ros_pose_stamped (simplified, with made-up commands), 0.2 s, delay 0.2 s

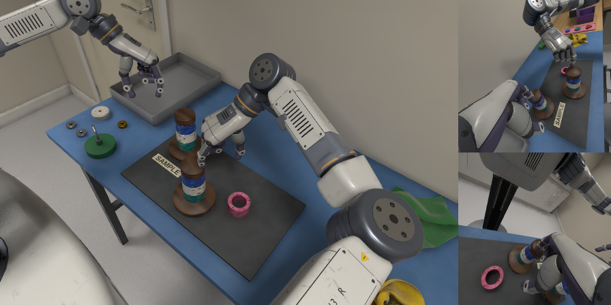R 459 48 170, -1 0 -100, -86 51 1, 49, tips 15 3 124, 15 89 125, 6 43 74, -10 40 66, -21 39 59. L 460 293 233, -17 -17 -97, -71 70 0, 30, tips 15 -16 124, 15 -78 125, 6 -44 74, -10 -40 66, -21 -39 59. Camera 119 -218 675, 54 39 -74, 63 -78 5
right_pose: {position: {x: 0.4586, y: 0.0479, z: 0.1698}, orientation: {x: 0.496, y: -0.868, z: -0.003, w: 0.003}}
right_gripper: {position: 0.0485}
right_thumb: {thumb_x: 0.0146, thumb_y: 0.0028, thumb_z: 0.1241}
right_index: {index_x: 0.0146, index_y: 0.0892, index_z: 0.1250}
right_middle: {middle_x: 0.0063, middle_y: 0.0434, middle_z: 0.0741}
right_ring: {ring_x: -0.0100, ring_y: 0.0400, ring_z: 0.0659}
right_little: {little_x: -0.0213, little_y: 0.0390, little_z: 0.0592}
left_pose: {position: {x: 0.4599, y: 0.2934, z: 0.2327}, orientation: {x: 0.382, y: -0.916, z: 0.048, w: 0.112}}
left_gripper: {position: 0.0297}
left_thumb: {thumb_x: 0.0151, thumb_y: -0.0159, thumb_z: 0.1240}
left_index: {index_x: 0.0149, index_y: -0.0776, index_z: 0.1253}
left_middle: {middle_x: 0.0060, middle_y: -0.0435, middle_z: 0.0744}
left_ring: {ring_x: -0.0098, ring_y: -0.0400, ring_z: 0.0658}
left_little: {little_x: -0.0212, little_y: -0.0391, little_z: 0.0591}

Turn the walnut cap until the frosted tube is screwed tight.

right_pose: {position: {x: 0.4358, y: 0.0768, z: 0.1681}, orientation: {x: 0.498, y: -0.867, z: 0.002, w: 0.003}}
right_gripper: {position: 0.0484}
right_thumb: {thumb_x: 0.0149, thumb_y: 0.0020, thumb_z: 0.1239}
right_index: {index_x: 0.0166, index_y: 0.0890, index_z: 0.1256}
right_middle: {middle_x: 0.0063, middle_y: 0.0441, middle_z: 0.0735}
right_ring: {ring_x: -0.0102, ring_y: 0.0401, ring_z: 0.0654}
right_little: {little_x: -0.0211, little_y: 0.0396, little_z: 0.0584}
left_pose: {position: {x: 0.4601, y: 0.2945, z: 0.2324}, orientation: {x: 0.382, y: -0.916, z: 0.048, w: 0.112}}
left_gripper: {position: 0.0300}
left_thumb: {thumb_x: 0.0152, thumb_y: -0.0160, thumb_z: 0.1241}
left_index: {index_x: 0.0149, index_y: -0.0782, index_z: 0.1253}
left_middle: {middle_x: 0.0059, middle_y: -0.0439, middle_z: 0.0744}
left_ring: {ring_x: -0.0099, ring_y: -0.0400, ring_z: 0.0658}
left_little: {little_x: -0.0207, little_y: -0.0389, little_z: 0.0593}
